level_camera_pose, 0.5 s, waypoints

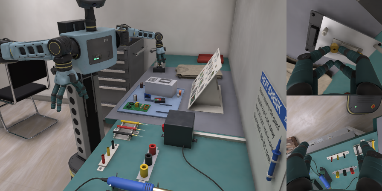R -304 382 792, 0 100 0, 60 0 80, 112, tips 19 -66 131, 19 66 131, -19 66 131, -19 -66 131. L 146 531 1838, 13 99 3, -26 0 97, 15, tips 19 16 131, 19 -16 131, -19 -8 128, -19 8 128. Base. Camera 602, -1 42 91, 100 2 0
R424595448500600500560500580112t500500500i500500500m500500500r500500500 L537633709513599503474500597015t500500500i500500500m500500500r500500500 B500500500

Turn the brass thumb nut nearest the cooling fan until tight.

R424596448 L536632710512599504465500594019t500502500i500498500m500497501r500503501
